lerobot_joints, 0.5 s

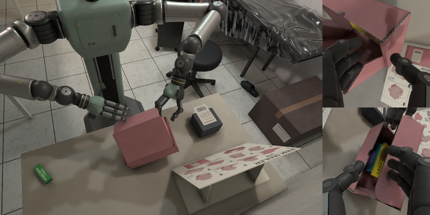R joints 89 62 -101 132 -16 -7 116, 492 -19 182, 38 82 -42, 63 10 77, 37, tips 0 -28 145, 23 26 147, 0 26 146, -23 26 147. L joints 108 64 -106 124 -45 -5 45, 564 160 172, 49 -47 -73, 35 88 -33, 46, tips 0 33 145, 23 -31 147, 0 -31 147, -23 -30 147. Torso joints 654. Base. Camera 970 -94 898, -51 28 -81, 39 92 7
{"right_j1.pos": 88.5, "right_j2.pos": 62.5, "right_j3.pos": -100.6, "right_j4.pos": 132.1, "right_j5.pos": -16.0, "right_j6.pos": -7.0, "right_j7.pos": 116.0, "right_grip.pos": 29, "right_thumb_x.pos": 0.0, "right_thumb_y.pos": -28.5, "right_thumb_z.pos": 145.1, "right_index_x.pos": 23.0, "right_index_y.pos": 26.1, "right_index_z.pos": 146.8, "right_middle_x.pos": 0.0, "right_middle_y.pos": 25.9, "right_middle_z.pos": 146.4, "right_ring_x.pos": -23.0, "right_ring_y.pos": 25.8, "right_ring_z.pos": 146.7, "left_j1.pos": 108.2, "left_j2.pos": 63.8, "left_j3.pos": -105.5, "left_j4.pos": 124.0, "left_j5.pos": -45.1, "left_j6.pos": -5.1, "left_j7.pos": 45.4, "left_grip.pos": 37, "left_thumb_x.pos": 0.0, "left_thumb_y.pos": 32.6, "left_thumb_z.pos": 144.9, "left_index_x.pos": 23.0, "left_index_y.pos": -31.3, "left_index_z.pos": 146.6, "left_middle_x.pos": 0.0, "left_middle_y.pos": -31.4, "left_middle_z.pos": 146.9, "left_ring_x.pos": -23.0, "left_ring_y.pos": -30.2, "left_ring_z.pos": 146.7, "t1.pos": 653.8, "forward.pos": 0.0, "left.pos": 0.0, "turn_left.pos": 0.0}

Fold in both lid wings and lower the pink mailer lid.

{"right_j1.pos": 88.4, "right_j2.pos": 62.3, "right_j3.pos": -100.7, "right_j4.pos": 132.0, "right_j5.pos": -15.9, "right_j6.pos": -6.8, "right_j7.pos": 116.0, "right_grip.pos": 29, "right_thumb_x.pos": 0.0, "right_thumb_y.pos": -28.8, "right_thumb_z.pos": 145.2, "right_index_x.pos": 23.0, "right_index_y.pos": 26.2, "right_index_z.pos": 146.8, "right_middle_x.pos": 0.0, "right_middle_y.pos": 26.0, "right_middle_z.pos": 146.4, "right_ring_x.pos": -23.0, "right_ring_y.pos": 22.8, "right_ring_z.pos": 145.4, "left_j1.pos": 111.2, "left_j2.pos": 32.9, "left_j3.pos": -105.9, "left_j4.pos": 96.4, "left_j5.pos": -61.6, "left_j6.pos": 9.4, "left_j7.pos": 52.9, "left_grip.pos": 40, "left_thumb_x.pos": 0.0, "left_thumb_y.pos": 34.6, "left_thumb_z.pos": 144.9, "left_index_x.pos": 23.0, "left_index_y.pos": -33.3, "left_index_z.pos": 146.6, "left_middle_x.pos": 0.0, "left_middle_y.pos": -33.4, "left_middle_z.pos": 146.9, "left_ring_x.pos": -23.0, "left_ring_y.pos": -36.6, "left_ring_z.pos": 146.7, "t1.pos": 655.3, "forward.pos": 0.0, "left.pos": 0.0, "turn_left.pos": 0.0}
